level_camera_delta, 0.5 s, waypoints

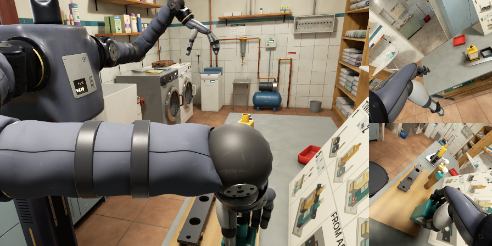R 66 317 341, 0 100 0, 34 0 94, 48, tips 15 15 124, 21 78 125, 4 78 125, -13 77 121, -28 78 109. L 70 79 1138, 0 100 0, -99 0 17, 96, tips 15 12 123, 21 -106 124, 4 -106 125, -13 -107 122, -28 -104 102. Base. Camera 425, -2 32 95, 100 5 0

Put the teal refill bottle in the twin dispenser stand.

R500477500500500500483t501514498i500492499m500497499r500498500l500496500 L500500500 B500500500
